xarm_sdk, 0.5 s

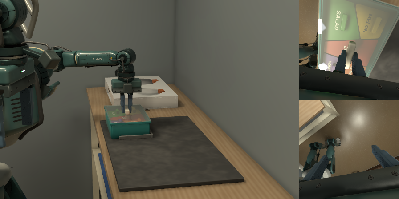R 291 -441 335, 0 0 -100, 0 -100 0, 110. L 307 503 93, -1 0 -100, 94 33 -1, 15. Base. Camera 643 -1170 603, -14 95 -26, 99 15 0
right.set_servo_cartesian([291.1, -441.5, 335.4, 179.9, 0.0, 0.0])
right.set_gripper_position(850)
left.set_servo_cartesian([307.3, 502.7, 93.3, -179.7, 0.0, 109.5])
left.set_gripper_position(118)
base.move(0.0, 0.0, 0.0)

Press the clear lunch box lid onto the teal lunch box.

right.set_servo_cartesian([290.6, -442.3, 334.5, 180.0, 0.0, 0.0])
left.set_servo_cartesian([307.1, 501.9, 96.9, -180.1, 0.1, 109.5])
left.set_gripper_position(389)
base.move(0.0, -0.1, 0.0)
